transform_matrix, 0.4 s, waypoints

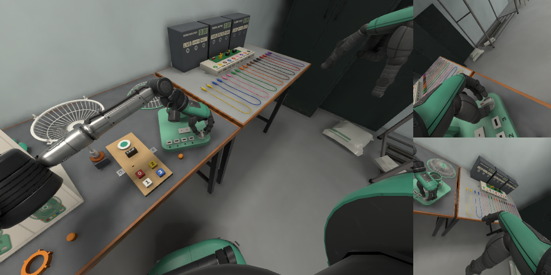R 341 -420 327, 0 0 -100, 100 1 0, 96, tips 15 -12 123, 24 106 124, 6 106 125, -10 40 66, -21 39 60. L 509 -141 57, -2 -7 -100, 0 100 -7, 18, tips 15 -30 125, 24 -63 125, 7 -63 125, -10 -41 66, -21 -39 59. Base. Camera 144 -26 468, 61 -23 -76, -30 -95 5
right matrix: -0.007 1.000 0.005 0.341 1.000 0.007 -0.002 -0.420 -0.002 0.005 -1.000 0.327; gripper: 0.096; thumb: 0.015 -0.012 0.123; index: 0.024 0.106 0.124; middle: 0.006 0.106 0.125; ring: -0.010 0.040 0.066; little: -0.021 0.039 0.060
left matrix: -1.000 -0.001 -0.021 0.509 0.000 0.997 -0.073 -0.141 0.021 -0.073 -0.997 0.057; gripper: 0.018; thumb: 0.015 -0.030 0.125; index: 0.024 -0.063 0.125; middle: 0.007 -0.063 0.125; ring: -0.010 -0.041 0.066; little: -0.021 -0.039 0.059
base: 0.000 0.000 0.000

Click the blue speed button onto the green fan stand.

right matrix: 0.001 1.000 0.001 0.341 1.000 -0.001 0.001 -0.419 0.001 0.001 -1.000 0.327; thumb: 0.016 -0.012 0.123; middle: 0.007 0.106 0.125
left matrix: -0.992 -0.128 -0.002 0.500 -0.128 0.992 0.000 -0.138 0.002 0.000 -1.000 0.097; gripper: 0.030; thumb: 0.015 -0.024 0.124; index: 0.024 -0.069 0.125; middle: 0.007 -0.069 0.125
